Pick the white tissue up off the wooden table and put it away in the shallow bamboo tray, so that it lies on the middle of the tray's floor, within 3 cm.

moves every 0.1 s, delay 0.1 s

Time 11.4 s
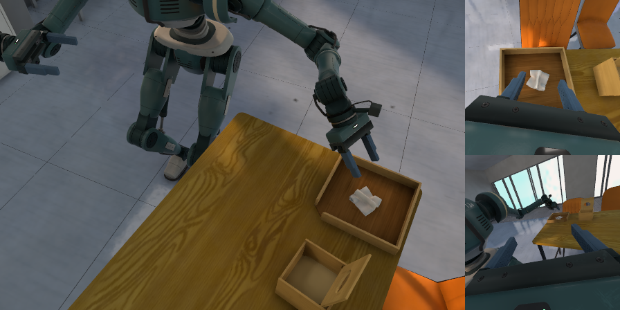C551 R401637446599507491491501400110e350674515 L587685397547572449426501432065e569665497

hold
hold
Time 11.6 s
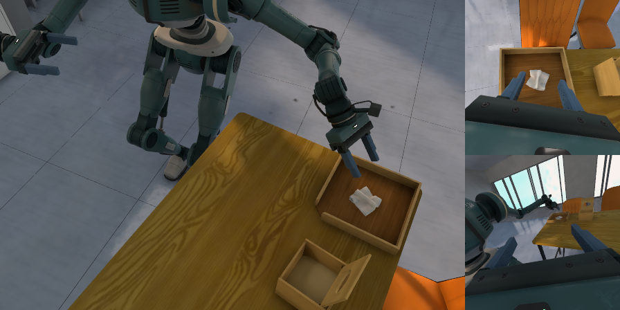C551 R401637446599507491491501400110e350674515 L587685397548572449426501432065e569665496

hold
hold
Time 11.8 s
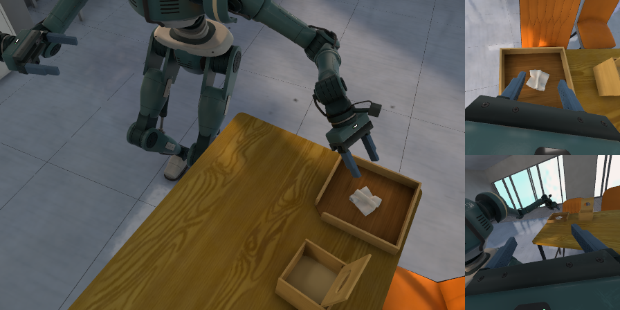C551 R401637446599507491491501400110e350674515 L587685397548572449426501432065e569665496

hold
hold
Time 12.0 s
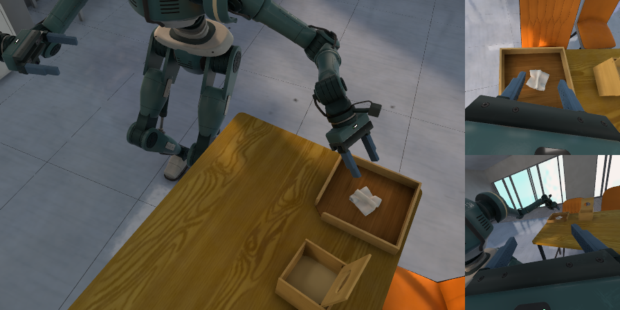C551 R401637446599507491491501400110e349674515 L587685397548572449426501432065e569665496

hold
